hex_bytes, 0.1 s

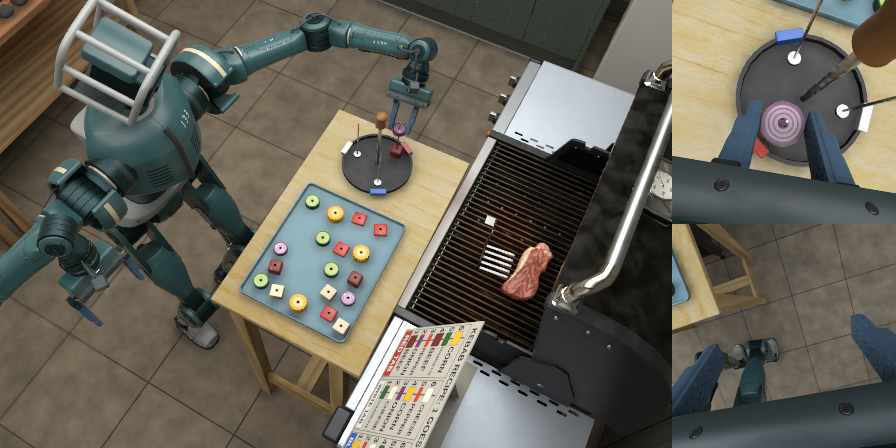R -446 1168 484, 24 96 -17, -56 -1 -83, 110. L 167 1320 1034, -23 82 -52, -91 0 41, 37. Base. Camera 1453, 0 87 49, 100 0 0

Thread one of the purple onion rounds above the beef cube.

80080080080080080000077C7FE8B8800800800B3D800800800
